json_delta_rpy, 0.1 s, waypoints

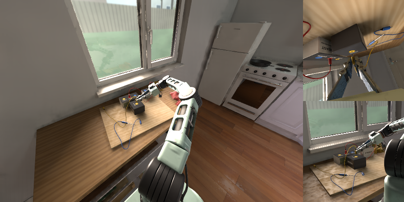R 570 -280 127, 38 78 -49, -91 42 -3, 12. Base. Camera -15 79 639, 60 -51 -62, -65 -76 0

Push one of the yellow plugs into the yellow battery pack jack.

{"arm": {"position": {"x": -0.1, "y": 1.7, "z": -9.6}, "rotation": {"roll": -0.3, "pitch": 0.6, "yaw": -0.4}, "grip": 0.00}, "base": {"forward": -0.1, "left": -0.1, "turn_left": 0.0}}
